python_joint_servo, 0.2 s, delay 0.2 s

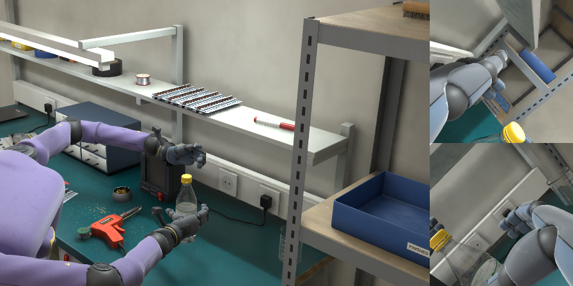R joints 99 6 -101 80 146 19 29, 615 195 144, -11 99 -7, 99 11 -1, 83, tips 17 -11 104, 26 92 107, 7 92 107. L joints 105 79 -94 96 2 32 174, 613 336 233, 8 -100 -5, -100 -8 1, 0, tips 59 -82 67, 26 -78 102, 7 -78 102. Torso joints 158. Camera 637 -1267 937, 3 93 -37, 100 -3 3
right.servo_j([1.724, 0.098, -1.763, 1.398, 2.548, 0.326, 0.499])
right.gripper.move(0.083)
right.move_thumb(0.017, -0.011, 0.104)
right.move_index(0.026, 0.092, 0.107)
right.move_middle(0.007, 0.092, 0.107)
left.servo_j([1.837, 1.385, -1.637, 1.672, 0.034, 0.552, 3.033])
left.gripper.move(0.000)
left.move_thumb(0.059, -0.082, 0.067)
left.move_index(0.026, -0.078, 0.102)
left.move_middle(0.007, -0.078, 0.102)
torso.move(0.158)

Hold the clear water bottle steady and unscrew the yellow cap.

right.servo_j([1.611, -0.072, -1.716, 1.186, 2.447, 0.295, 0.502])
left.servo_j([1.843, 1.259, -1.688, 1.666, 0.111, 0.513, 2.935])
left.move_thumb(0.059, -0.082, 0.068)
left.move_index(0.026, -0.079, 0.102)
left.move_middle(0.007, -0.079, 0.102)
